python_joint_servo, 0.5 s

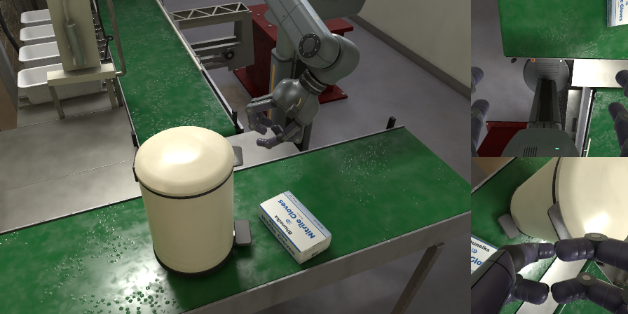R joints -51 139 24 70 -80 84 -39, 648 -538 1250, -16 -54 -83, -59 -62 52, 0, tips 0 -1 175, 22 15 134, -22 11 131, -22 -11 131. L joints 145 25 -111 89 -41 97 -32, 452 -23 1556, 0 0 -100, 0 -100 0, 151, tips 22 88 176, 22 -88 176, -22 -88 176, -22 88 176. Torso joints 867. Camera 1318 -864 1864, -69 27 -67, 36 93 0
right.servo_j([-0.883, 2.423, 0.418, 1.224, -1.393, 1.470, -0.681])
right.gripper.move(0.000)
right.move_thumb(0.000, -0.001, 0.175)
right.move_index(0.022, 0.015, 0.134)
right.move_middle(-0.022, 0.011, 0.131)
right.move_ring(-0.022, -0.011, 0.131)
left.servo_j([2.537, 0.434, -1.944, 1.556, -0.722, 1.697, -0.564])
left.gripper.move(0.151)
left.move_thumb(0.022, 0.088, 0.176)
left.move_index(0.022, -0.088, 0.176)
left.move_middle(-0.022, -0.088, 0.176)
left.move_ring(-0.022, 0.088, 0.176)
torso.move(0.867)

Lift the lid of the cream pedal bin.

right.servo_j([-0.961, 2.427, 0.427, 1.204, -1.424, 1.416, -0.649])
right.move_thumb(0.001, 0.000, 0.176)
right.move_index(0.022, 0.013, 0.130)
right.move_middle(-0.022, 0.013, 0.130)
right.move_ring(-0.022, -0.013, 0.130)
